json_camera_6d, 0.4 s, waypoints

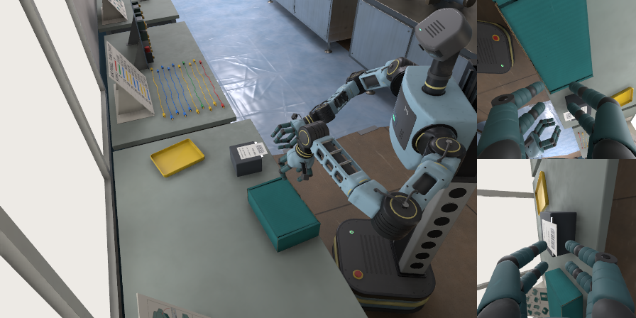R 163 -76 1442, -86 49 15, 45 58 68, 25, tips 18 -21 131, 19 21 131, -19 21 131, -19 -21 131. L 181 48 1167, -15 54 83, -99 -8 -13, 35, tips 19 26 131, 19 -25 131, -19 -26 131, -19 25 131. Base. Camera 1820, -6 -73 -68
{"right": {"position": [0.163, -0.076, 1.442], "rotation": [-0.249, -0.651, 0.717, 0.451, 0.577, 0.681], "gripper": 0.025, "thumb": [0.018, -0.021, 0.131], "index": [0.019, 0.021, 0.131], "middle": [-0.019, 0.021, 0.131], "ring": [-0.019, -0.021, 0.131]}, "left": {"position": [0.181, 0.048, 1.167], "rotation": [-0.001, 0.839, -0.544, -0.989, -0.083, -0.126], "gripper": 0.035, "thumb": [0.019, 0.026, 0.131], "index": [0.019, -0.025, 0.131], "middle": [-0.019, -0.026, 0.131], "ring": [-0.019, 0.025, 0.131]}, "base": [0.000, 0.000, 0.000]}

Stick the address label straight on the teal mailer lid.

{"right": {"position": [0.132, -0.055, 1.452], "rotation": [-0.248, -0.651, 0.717, 0.451, 0.577, 0.681], "gripper": 0.018, "thumb": [0.018, -0.019, 0.130], "index": [0.019, 0.017, 0.130], "middle": [-0.019, 0.018, 0.130], "ring": [-0.019, -0.017, 0.130]}, "left": {"position": [0.181, 0.048, 1.167], "rotation": [-0.001, 0.839, -0.544, -0.989, -0.083, -0.126], "gripper": 0.035, "thumb": [0.019, 0.026, 0.132], "index": [0.019, -0.025, 0.131], "middle": [-0.019, -0.025, 0.131], "ring": [-0.019, 0.025, 0.132]}, "base": [0.000, 0.000, 0.000]}
